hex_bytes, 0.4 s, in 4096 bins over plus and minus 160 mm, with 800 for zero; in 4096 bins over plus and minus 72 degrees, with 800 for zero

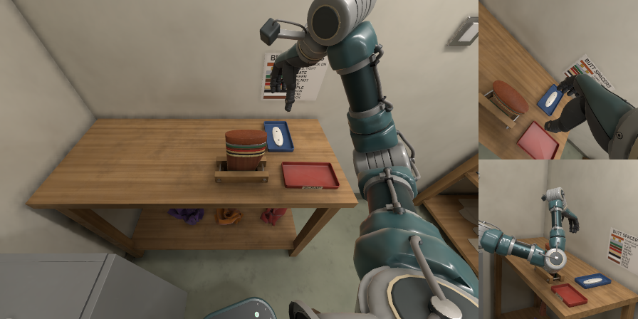R 113 246 443, 1 100 1, -23 -1 97, 77, tips 15 0 124, 21 92 126, 4 93 125, -12 94 122, -28 95 107. Base. Head -18 48. Camera 1367, 0 75 66, 100 -1 0

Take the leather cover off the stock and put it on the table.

BC069387C7FC8038BB6CD80082C8027FF7D28018007C58008007C67FF7FE7D3808800800800800800
